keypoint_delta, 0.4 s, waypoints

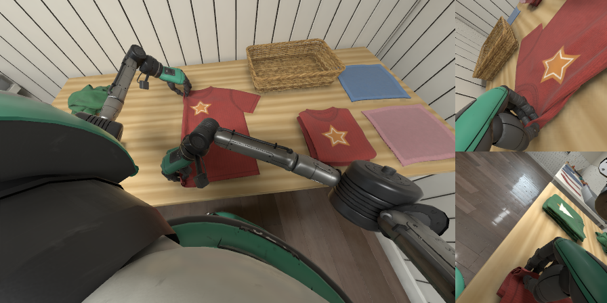R -171 466 176, -3 100 0, -99 -3 -14, 2, tips 16 42 122, 21 59 125, 4 59 125, -13 57 122, -28 58 109. L -230 469 588, 0 98 21, -99 3 -13, 1, tips 17 -43 122, 21 -60 125, 4 -59 125, -12 -57 121, -28 -59 109. Base. Head 26 54. Camera 492, -4 87 50, 100 5 0

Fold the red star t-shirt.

R493500500522500503482500497t499485502i500507499m500508500r500510500l500510500 L495500500477500497519500503t498516502i500494499m500493500r500490500l500490500 B500500500 E499500
